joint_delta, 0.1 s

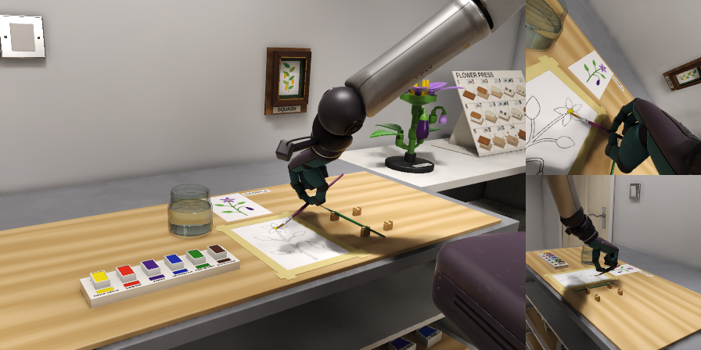R joints 13 50 54 111 71 -50 -96, 530 195 45, 10 -25 -96, 94 34 1, 0, tips 18 37 106, 19 53 108, 7 44 65, -10 42 58, -21 40 53. Torso joints 696. Base. Camera -306 469 359, 94 -20 -28, -19 -98 4

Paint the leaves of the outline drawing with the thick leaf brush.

R501493504500509500495501t500503499i501496498m500500501r500500500l501500500 B500500500
